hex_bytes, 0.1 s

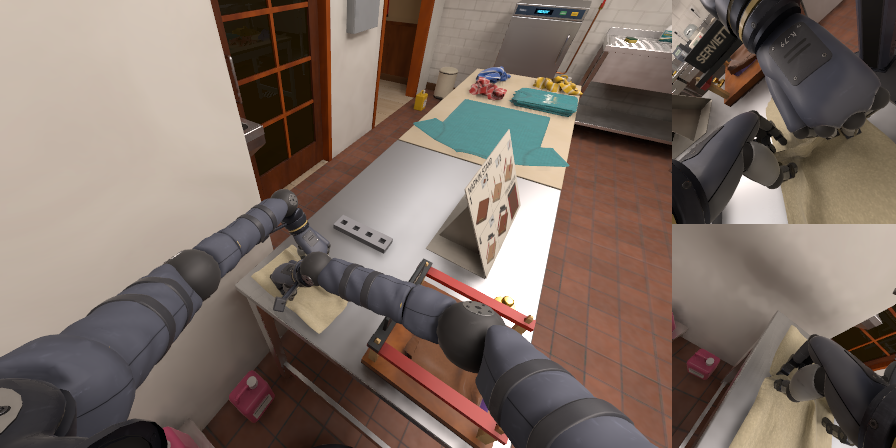R -135 673 396, -1 100 1, -81 -1 59, 0, tips 14 37 125, 17 51 125, 7 45 63, -10 43 56, -22 42 51. L -70 667 480, -4 100 3, -81 -5 58, 18, tips 15 -24 124, 15 -70 125, 6 -44 74, -10 -40 65, -22 -40 58. Base. Head 14 45. Camera 689, 0 71 71, 100 0 0

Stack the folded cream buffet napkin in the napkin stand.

800800800800800800FFF8008008008008008008008008008008008008008008007FC7EB804800800800D14800800800800800800800800800800800800800800800800800800800800
